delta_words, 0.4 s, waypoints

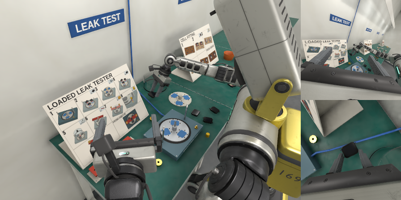R 36 648 850, -37 91 -20, -48 -1 88, 47. L -47 317 296, -6 7 100, 99 -8 7, 110. Base. Camera 708, 1 64 77, 100 -1 0

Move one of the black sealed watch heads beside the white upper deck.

R right 37 down 26 near 11 ccw 5 tipright 1 close 10 B500500500
